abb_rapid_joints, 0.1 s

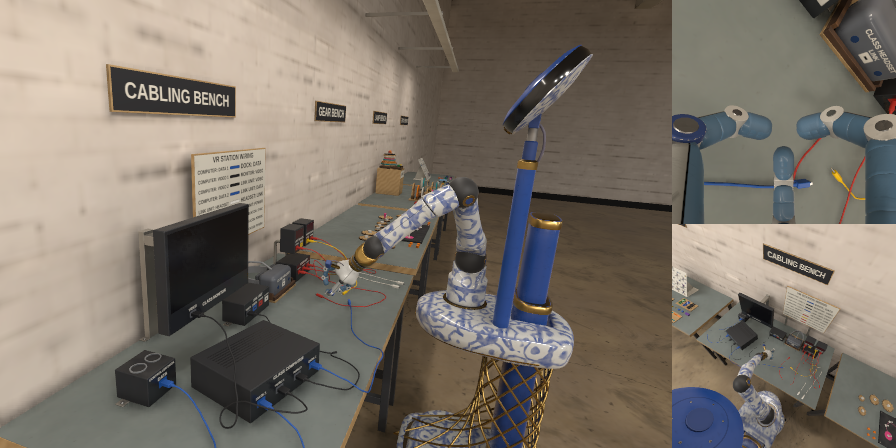R joints -82 34 -51 117 -26 15 145, 528 232 117, 65 -12 -75, 10 -96 25, 24, tips 0 -20 133, 17 10 133, -17 10 133. Torso joints 529. Base. Camera 97 1527 702, 30 -92 -24, -95 -32 6
MoveAbsJ [-81.8,33.6,-50.9,116.7,-25.9,15.1,144.6], vmax, fine, tool0;
g_MoveTo 23.6;
Set_thumb [0.0,-19.6,132.7];
Set_index [17.2,10.2,132.7];
Set_middle [-17.3,9.7,132.6];
Set_torso [529.1];
Set_base [0.0,0.0,0.0];

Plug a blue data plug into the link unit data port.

MoveAbsJ [-82.2,35.0,-51.0,115.8,-22.0,21.6,147.9], vmax, fine, tool0;
g_MoveTo 23.9;
Set_index [17.7,10.8,132.2];
Set_middle [-17.3,9.5,132.7];
